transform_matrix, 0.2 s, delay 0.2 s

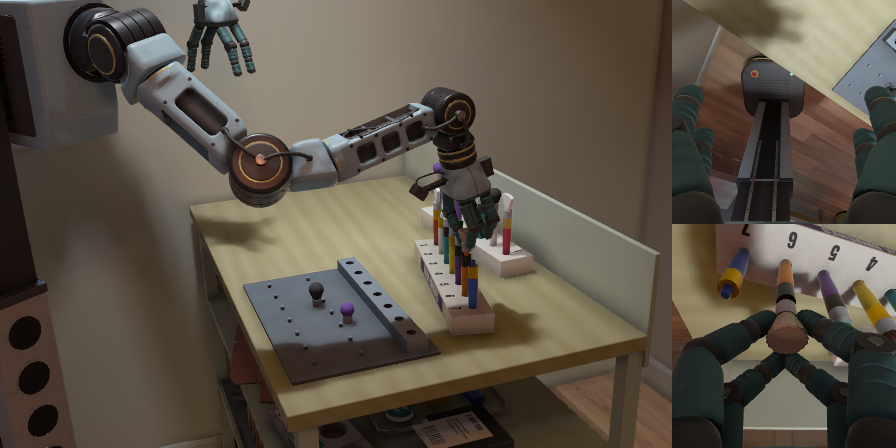R 418 -636 144, 21 -13 -97, 52 85 0, 11, tips 18 -12 130, 19 16 131, -19 6 130, -19 -5 130. L 406 -70 390, 0 0 -100, 0 -100 0, 112, tips 19 66 131, 19 -66 131, -19 -66 131, -19 66 131. Base. Camera -635 -1209 610, 72 60 -35, 62 -78 -5
right matrix: -0.829 0.520 0.205 0.418 0.504 0.854 -0.128 -0.636 -0.242 -0.003 -0.970 0.144; gripper: 0.011; thumb: 0.018 -0.012 0.130; index: 0.019 0.016 0.131; middle: -0.019 0.006 0.130; ring: -0.019 -0.005 0.130
left matrix: 1.000 0.001 -0.002 0.406 0.001 -1.000 0.001 -0.070 -0.002 -0.001 -1.000 0.390; gripper: 0.112; thumb: 0.019 0.066 0.131; index: 0.019 -0.066 0.131; middle: -0.019 -0.066 0.131; ring: -0.019 0.066 0.131
base: 0.000 0.000 0.000

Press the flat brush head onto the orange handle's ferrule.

right matrix: -0.829 0.520 0.205 0.417 0.504 0.854 -0.128 -0.636 -0.241 -0.002 -0.970 0.140; gripper: 0.000; thumb: 0.018 -0.004 0.128; index: 0.019 0.002 0.126; middle: -0.019 -0.007 0.124; ring: -0.019 0.008 0.124
left matrix: 1.000 0.001 -0.003 0.406 0.001 -1.000 0.002 -0.070 -0.003 -0.002 -1.000 0.390
